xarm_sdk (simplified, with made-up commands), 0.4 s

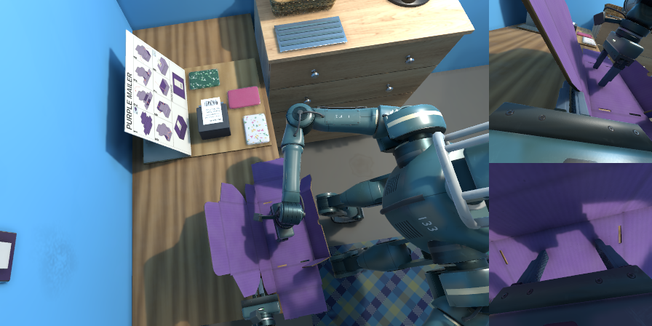R 464 -31 796, 14 1 -99, 6 -100 0, 90. L 565 117 841, 3 -96 -28, -100 -3 -1, 6. Base. Camera 546 101 1822, -1 -35 -94, -99 15 -5
right.set_servo_cartesian([464.2, -31.1, 796.0, 180.0, -8.1, 3.2])
right.set_gripper_position(695)
left.set_servo_cartesian([564.8, 117.1, 840.9, -177.3, -73.7, -90.9])
left.set_gripper_position(48)
base.move(0.0, 0.0, 0.0)

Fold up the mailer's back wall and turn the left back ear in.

right.set_servo_cartesian([462.1, -30.7, 784.5, 179.9, -7.8, 4.0])
left.set_servo_cartesian([533.5, 111.2, 840.6, -179.5, -73.8, -93.5])
left.set_gripper_position(461)
base.move(0.0, -0.1, 0.0)
